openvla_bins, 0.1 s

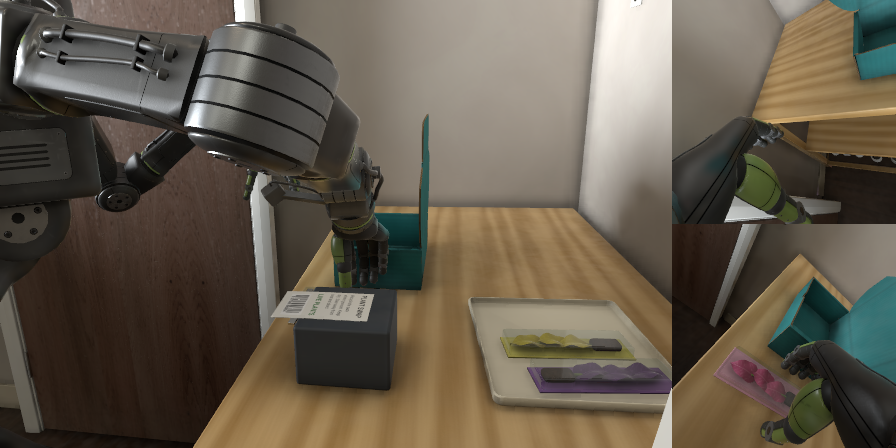R 25 98 803, 5 96 27, 19 -27 94, 73, tips 15 3 124, 21 90 125, 4 91 125, -13 91 122, -28 93 108. L -147 -73 1188, 3 96 28, -90 15 -41, 96, tips 15 12 123, 21 -106 124, 4 -106 125, -13 -107 122, -28 -104 102. Base. Camera 347, -3 -96 -28

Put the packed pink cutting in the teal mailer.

126 131 129 128 128 128 193 128 128 128 128 128 128 128 128 128 128 128 128 128 128 128 128 128 128 128 128 128 255 128 128 128 128 128 128 128 128 128 128 128 128 128 128 128 128 128 128
